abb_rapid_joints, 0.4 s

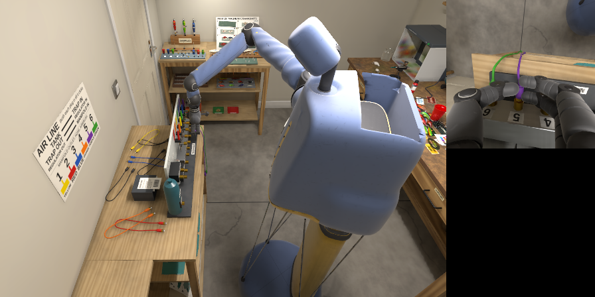R joints 97 54 -123 106 -65 -9 31, 705 -426 918, 6 -9 -99, -33 94 -10, 1, tips 0 -14 160, 15 6 162, -15 12 161. Torso joints 843. Base. Camera 143 859 2076, 21 -70 -69, -96 -28 0
MoveAbsJ [97.4,53.7,-122.9,105.7,-65.0,-8.9,30.7], vmax, fine, tool0;
g_MoveTo 0.9;
Set_thumb [0.0,-14.3,159.9];
Set_index [15.2,5.9,161.5];
Set_middle [-15.2,12.4,161.2];
Set_torso [842.5];
Set_base [0.0,0.0,0.0];

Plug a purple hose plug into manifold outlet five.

MoveAbsJ [97.3,53.2,-122.8,105.1,-65.2,-8.5,30.7], vmax, fine, tool0;
g_MoveTo 0.0;
Set_thumb [0.0,5.1,146.6];
Set_index [15.2,-10.4,150.4];
Set_middle [-15.2,-4.1,151.0];
